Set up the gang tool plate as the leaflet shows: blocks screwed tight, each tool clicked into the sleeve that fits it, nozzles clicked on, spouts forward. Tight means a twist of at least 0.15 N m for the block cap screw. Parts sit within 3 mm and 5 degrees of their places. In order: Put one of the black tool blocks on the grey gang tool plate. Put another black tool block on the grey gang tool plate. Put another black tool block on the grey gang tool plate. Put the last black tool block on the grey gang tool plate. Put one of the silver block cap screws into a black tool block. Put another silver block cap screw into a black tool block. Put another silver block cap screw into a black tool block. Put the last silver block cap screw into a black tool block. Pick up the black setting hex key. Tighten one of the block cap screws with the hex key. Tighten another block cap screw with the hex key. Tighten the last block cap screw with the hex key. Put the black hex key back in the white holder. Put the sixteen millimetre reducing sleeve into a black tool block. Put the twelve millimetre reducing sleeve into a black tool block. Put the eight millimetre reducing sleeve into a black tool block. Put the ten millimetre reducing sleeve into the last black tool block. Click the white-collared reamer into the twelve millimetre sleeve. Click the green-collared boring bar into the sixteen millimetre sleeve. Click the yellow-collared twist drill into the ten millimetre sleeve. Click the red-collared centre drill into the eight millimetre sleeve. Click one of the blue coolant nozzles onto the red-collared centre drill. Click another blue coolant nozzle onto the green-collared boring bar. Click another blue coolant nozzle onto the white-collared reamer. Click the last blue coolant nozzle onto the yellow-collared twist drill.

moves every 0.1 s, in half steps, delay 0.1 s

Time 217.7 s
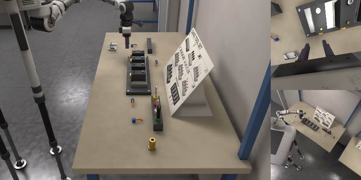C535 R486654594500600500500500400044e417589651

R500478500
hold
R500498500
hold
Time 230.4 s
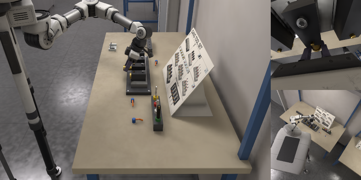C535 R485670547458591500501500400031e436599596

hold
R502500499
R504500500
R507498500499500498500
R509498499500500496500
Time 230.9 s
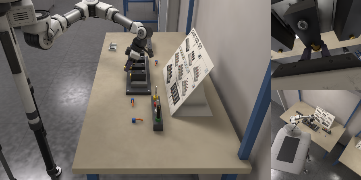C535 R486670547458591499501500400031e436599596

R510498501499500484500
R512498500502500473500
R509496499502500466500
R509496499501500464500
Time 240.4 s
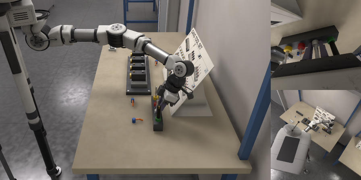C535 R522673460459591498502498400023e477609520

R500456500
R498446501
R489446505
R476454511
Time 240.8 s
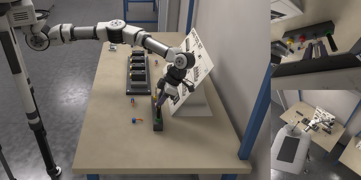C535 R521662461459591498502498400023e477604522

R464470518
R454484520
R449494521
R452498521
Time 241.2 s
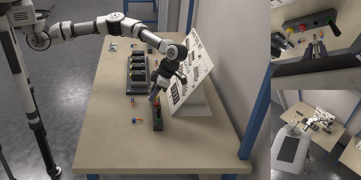C535 R512658465460591498502498400023e476600534

R465498515
R478498510
R489500505
hold
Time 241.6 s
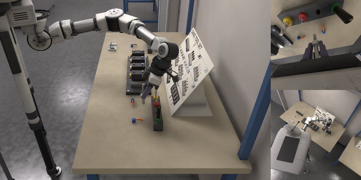C535 R506658467459591498502498400023e474599540

hold
hold
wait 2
B497497500
B492491500
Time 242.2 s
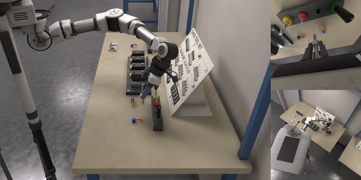C535 R506658467459591498502498400023e474599539

B486484500
B481478500
B476473500
B472469500
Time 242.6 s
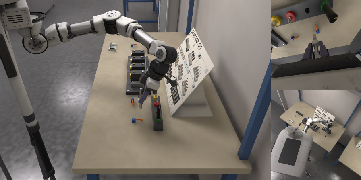C535 R503658456459591498502498400023e471599528

B469465500
B466462500
B464460500
B464460500
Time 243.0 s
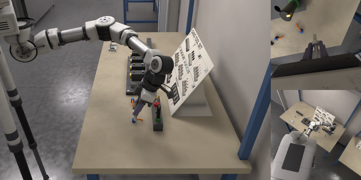C535 R496658434459591498502498400023e465599507

B465460500
B466461500
B468464500
B471467500
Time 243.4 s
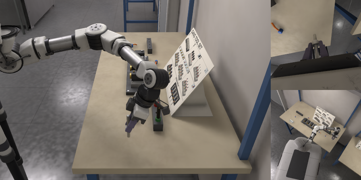C535 R490658412459591498502499400023e459599485

B475472500
B479477500
B484482500
B490488500
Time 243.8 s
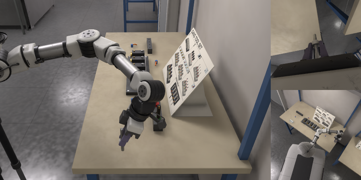C535 R486658399459591498502499400023e455599471

hold
hold
hold
hold
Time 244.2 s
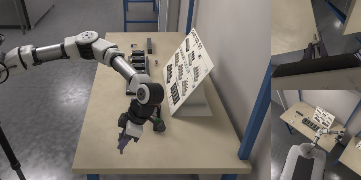C535 R486658398459591498502498400023e454599470

hold
hold
hold
R497500514500500496500
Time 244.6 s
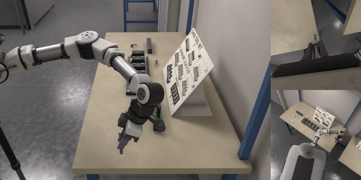C535 R486658397459591498502498400023e454599470

R492500531500500488500
R486500561500500478500
R481502586501500471500
R477502602500500467500
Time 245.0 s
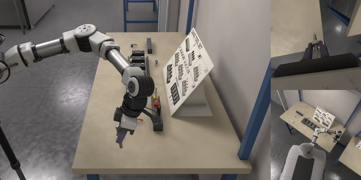C535 R483658410474596498502498400023e448594485

R476502608501500464500
R475502610502500463500
R477502609501500464500
R478502611501500464500
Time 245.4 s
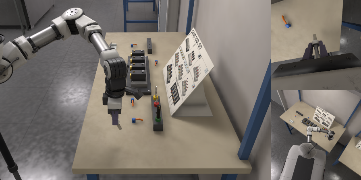C535 R478659434502600498501498400023e430586510

R478504611502500463500
R480502610502500463500
R480502610501500464500e367510578
R483502611501500464500e359520569
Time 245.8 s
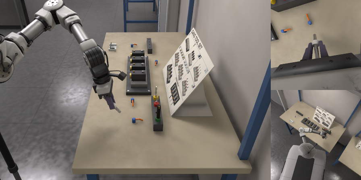C535 R474659459530595499501499400023e403585529

R484504612501498461500e352526554
R484504612501498461500e346534541
R485504611502500463500e344548530
R488504612502500463500e344556516
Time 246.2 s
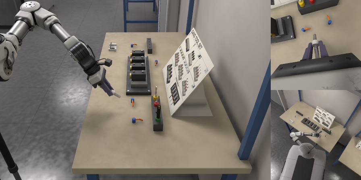C535 R471660484556583500501500400023e370592539

R488506612500500462500e350562498
R491508612500500462500e361568486
R497508611501500461500e386572478
R504514607502498463500e412572478
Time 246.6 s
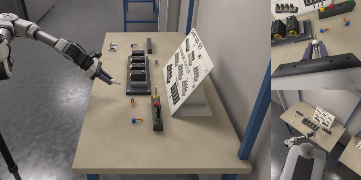C535 R469662508577563500500500400023e340607537

R512520597502498466500
R522522576501500471500
R529522553500500478500
R525518529500498486500
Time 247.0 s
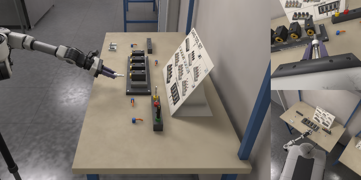C535 R474667526589545501501500400023e334621535

R518514510501500490500
R508506502
hold
hold
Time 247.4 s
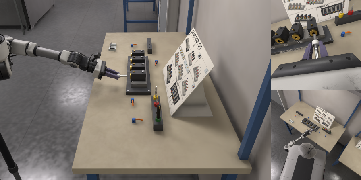C535 R476669527591541501501500400023e334628534

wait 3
R507502503499500498500
R512506507
R512504504
R511502502
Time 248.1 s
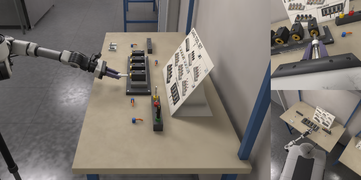C535 R478669528591541501501500400023e336628534

R510500501
R507500500501500497500
R507500500
R507500500500500500500
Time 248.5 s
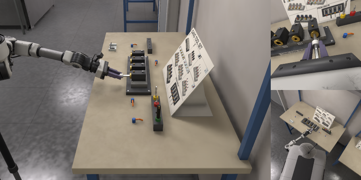C535 R480670528592540501501500400023e337630535

hold
hold
hold
R507500500
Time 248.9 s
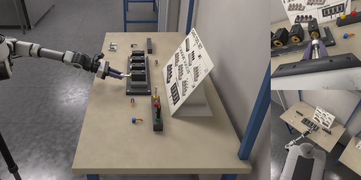C535 R481670528592540501501500400023e338630535

R513500501
R519500500
R522500500
R522500500
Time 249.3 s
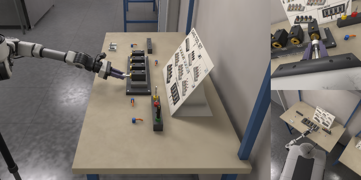C535 R484670528592540501501500400023e342631536

R522500500e521496508
R517500501e516494506
R514500500e515496505
R510500501e511500502
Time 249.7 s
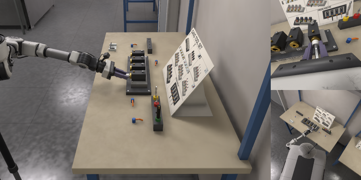C535 R488670528592540501501500400023e346631537

R510500501e508504502
R510500501e507506500
R511500502e507508500
Re507508500
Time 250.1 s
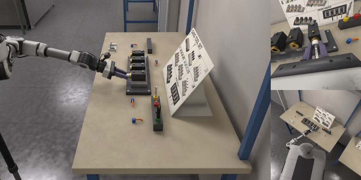C535 R488669528591540500501500400023e346630537

hold
hold
R508500502499500498517
R506500501
R504500502502500499500
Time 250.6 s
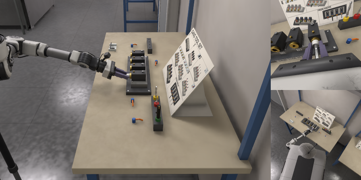C535 R488669528592540500500499400025e346630537

hold
hold
R499500498
hold
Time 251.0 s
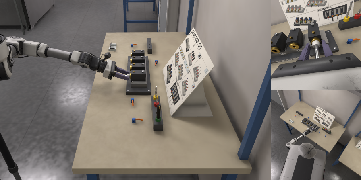C535 R489669528592540501500500400040e347631537

hold
hold
R493488500
R487472499
R481454493498500508500
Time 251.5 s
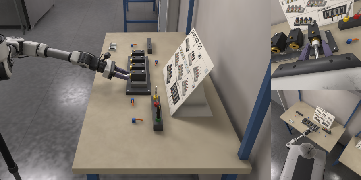C535 R488668528592540501501500400040e345629537

R482442483499500517500
R500440455500500531500e546354516
R520448428498500542500e594332509
R536458411500500548500e624342494
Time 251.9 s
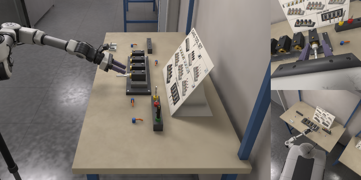C535 R486655521584555501501500400040e354600540

R544466408500500548500e631390486
R547472406500500548500e636438480
R550476407500500548500e641472476
R550482404500500548500e645488467
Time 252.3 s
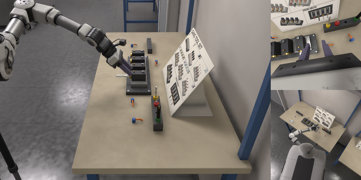C535 R496648500559581500501500400040e384584535

R550486404500500548500e650490449
R550488404500500548500e647484430
R551490406498500546500e645492415
R551496406498500546500e639506402
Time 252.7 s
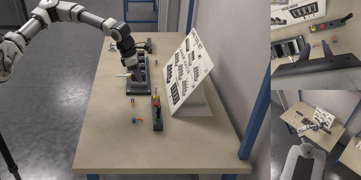C535 R507645479527596500501499400040e416581520

R553502405501500547500e636520385
R552508407502500544500
R546518416500500540500
R535526435500498533500e583540381
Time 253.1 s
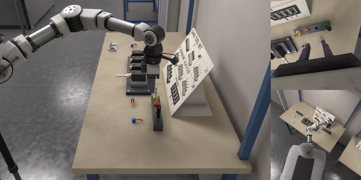C535 R518646458492600499501499400040e443588493

R526532455500498526500e559540399
R515528476502500518500e533530429
R505522490502500511500e516520462
R502512499500500504500e506514487
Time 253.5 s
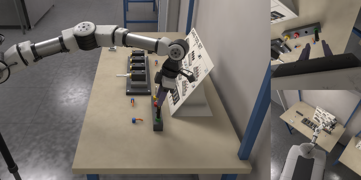C535 R522652449474596500501500400040e452595477

Re499504498
hold
R500498500
hold
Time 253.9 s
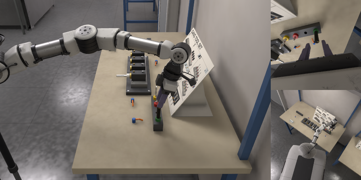C535 R522653449473596500501500400040e452595476

hold
hold
R500516496497500499500
R500534493
R501550494
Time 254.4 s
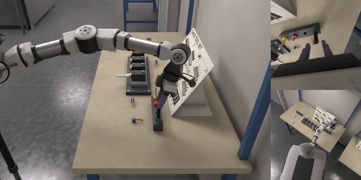C535 R522656449473596498501499400040e452597477

R501560497
R499564498
R500560500
R500544500
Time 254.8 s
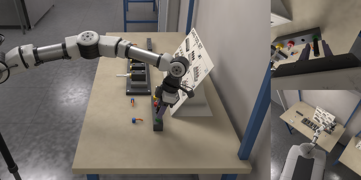C535 R522670448473596498501499400040e453604477

R500530500
R500514500
hold
hold
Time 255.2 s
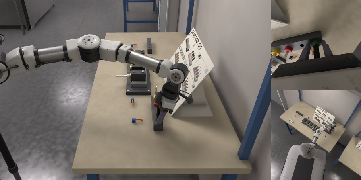C535 R522674448473596499501499400040e453606477

R500500500500500500460
hold
hold
hold
hold
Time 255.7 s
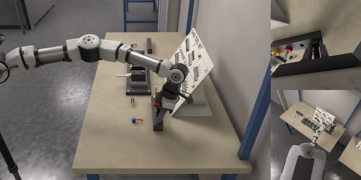C535 R522674448473596499501499400023e453606477

hold
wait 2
R500486500
R500470500
R500458500
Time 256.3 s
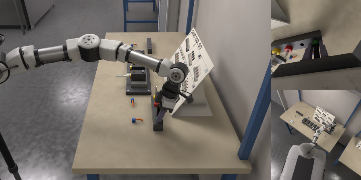C535 R522671448473596498501499400023e453604477

R500450500
R500448500
R499448503499500498500
R496446509500500493500
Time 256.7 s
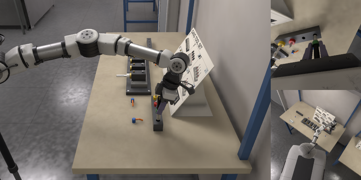C535 R522660448473596498501498400023e452599478

R489442524500500486500
R472444553501500476500
R456454580500500467500
R447468595499500465500
